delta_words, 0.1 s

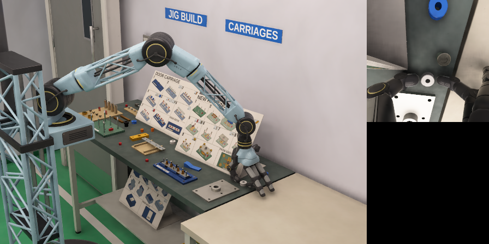R 256 1007 1840, 2 100 -2, 68 -3 -73, 38, tips 0 -32 157, 30 125 157, 0 30 160, -30 124 157. Base. Camera 1011, 0 36 93, 100 0 0

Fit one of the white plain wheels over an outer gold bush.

R up 1 tipaway 0 close 9t500505500i500500500m500495500r500499501 B500500500
